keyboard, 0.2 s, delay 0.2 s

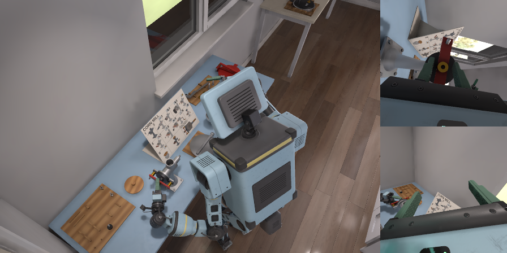R 91 1008 1000, -99 7 -9, -11 -41 90, 110. L -196 1391 664, -6 0 100, -1 -100 0, 42. Base. Camera 1561, -1 80 60, 100 1 0

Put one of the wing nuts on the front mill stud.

L> a2 f1 s15 k1 j1
